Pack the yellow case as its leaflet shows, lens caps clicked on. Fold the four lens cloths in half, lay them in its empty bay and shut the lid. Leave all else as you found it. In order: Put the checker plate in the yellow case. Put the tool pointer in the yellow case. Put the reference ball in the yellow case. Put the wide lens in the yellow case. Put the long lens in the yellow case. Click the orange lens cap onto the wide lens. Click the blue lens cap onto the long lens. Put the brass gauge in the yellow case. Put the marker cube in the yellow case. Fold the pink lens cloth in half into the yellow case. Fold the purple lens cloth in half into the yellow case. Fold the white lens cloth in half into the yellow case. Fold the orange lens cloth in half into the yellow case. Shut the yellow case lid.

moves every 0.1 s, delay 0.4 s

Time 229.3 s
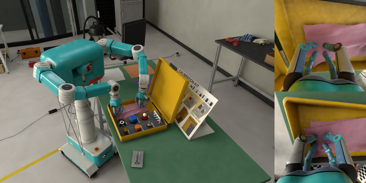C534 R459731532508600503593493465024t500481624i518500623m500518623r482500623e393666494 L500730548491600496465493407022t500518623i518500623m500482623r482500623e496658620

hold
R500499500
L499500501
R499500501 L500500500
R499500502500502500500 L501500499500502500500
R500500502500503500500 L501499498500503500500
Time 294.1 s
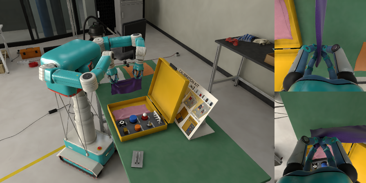C534 R451700581513599504588491454003t500491620i504500618m500508620r489500621e423657510 L493699594487599496412490546005t500510621i508500620m500492621r492500620e493651669

R498505478500498500500 L495504480
R498505479 L497505481500499499500
R499505480500498501500 L498506481500498499500
R501506482499499501500 L500506482
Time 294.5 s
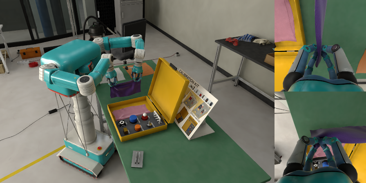C534 R450701574512599504589491456002t500491620i504500618m500507620r489500621e420659504 L491701588488599495411491545005t500510621i508500620m500492621r492500620e493651663

R503506483499500500500 L502506484499500500500
R504506484499500499500 L503506485
R504507485 L503507485499500499500
R504507485499500500500 L504507485
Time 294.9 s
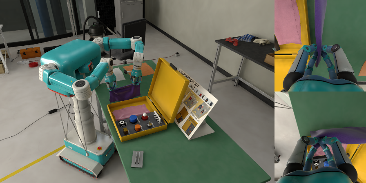C534 R449704564511599504591492458002t500491620i504500618m500507620r489500621e415661496 L490704578489599495410492542005t500510621i508500620m500492621r492500620e493653654

R504507485 L505507485499500499500
R504507485499500499500 L505507485
R505507485499500499500 L505507485499500500500
R505507485 L505506486498500500500
